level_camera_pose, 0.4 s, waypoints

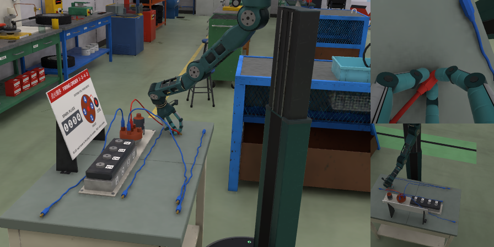R -22 791 2077, 52 85 -12, 22 -27 -94, 12, tips 0 -14 151, 12 7 151, -13 8 152. Base. Camera 1659, 1 34 94, 100 -3 0
R495698769552585488522473406012t500500500i500500500m500500500 B500500500

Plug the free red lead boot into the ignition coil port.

R494696769551585488522473406000t500514492i482490488m521488486
